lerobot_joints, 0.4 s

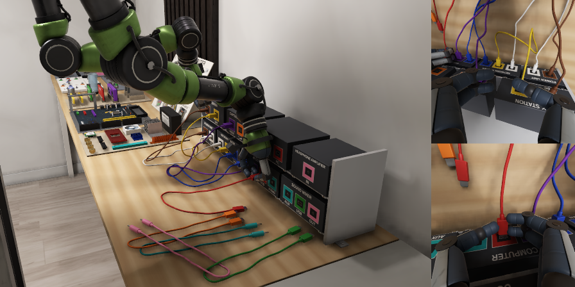R joints -19 19 57 -31 -84 -67, 554 -103 832, 6 15 -99, -4 99 15, 10, tips 0 -15 127, 12 13 130, -12 12 130. L joints -11 1 103 -28 -97 -81, 512 161 971, 21 -24 -95, 5 97 -24, 26, tips 0 22 129, 12 -22 130, -12 -21 130. Torso joints 781. Base. Camera 56 -936 1305, 39 85 -36, 91 -42 0
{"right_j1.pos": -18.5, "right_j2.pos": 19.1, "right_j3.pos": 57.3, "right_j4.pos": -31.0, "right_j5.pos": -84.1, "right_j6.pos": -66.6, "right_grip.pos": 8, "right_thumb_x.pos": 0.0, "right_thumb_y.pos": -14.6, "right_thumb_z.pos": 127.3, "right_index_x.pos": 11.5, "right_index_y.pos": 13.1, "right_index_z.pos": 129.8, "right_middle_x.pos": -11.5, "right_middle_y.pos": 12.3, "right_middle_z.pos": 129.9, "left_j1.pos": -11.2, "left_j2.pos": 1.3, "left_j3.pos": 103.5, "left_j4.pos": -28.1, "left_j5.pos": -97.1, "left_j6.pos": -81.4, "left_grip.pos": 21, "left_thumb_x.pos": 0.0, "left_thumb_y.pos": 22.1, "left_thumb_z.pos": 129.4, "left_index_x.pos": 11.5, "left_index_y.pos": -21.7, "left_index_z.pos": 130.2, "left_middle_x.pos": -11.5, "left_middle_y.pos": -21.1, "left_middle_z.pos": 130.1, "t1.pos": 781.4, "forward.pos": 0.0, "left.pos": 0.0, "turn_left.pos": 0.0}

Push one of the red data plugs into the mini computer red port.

{"right_j1.pos": -18.1, "right_j2.pos": 21.4, "right_j3.pos": 53.6, "right_j4.pos": -31.2, "right_j5.pos": -82.8, "right_j6.pos": -66.3, "right_grip.pos": 0, "right_thumb_x.pos": 0.0, "right_thumb_y.pos": -4.4, "right_thumb_z.pos": 121.6, "right_index_x.pos": 11.5, "right_index_y.pos": 3.3, "right_index_z.pos": 124.9, "right_middle_x.pos": -11.5, "right_middle_y.pos": 2.7, "right_middle_z.pos": 125.0, "left_j1.pos": -11.1, "left_j2.pos": 1.6, "left_j3.pos": 103.1, "left_j4.pos": -28.1, "left_j5.pos": -97.0, "left_j6.pos": -81.4, "left_grip.pos": 21, "left_thumb_x.pos": 0.0, "left_thumb_y.pos": 22.5, "left_thumb_z.pos": 129.5, "left_index_x.pos": 11.5, "left_index_y.pos": -21.6, "left_index_z.pos": 130.3, "left_middle_x.pos": -11.5, "left_middle_y.pos": -21.9, "left_middle_z.pos": 130.2, "t1.pos": 781.3, "forward.pos": 0.0, "left.pos": 0.0, "turn_left.pos": 0.0}
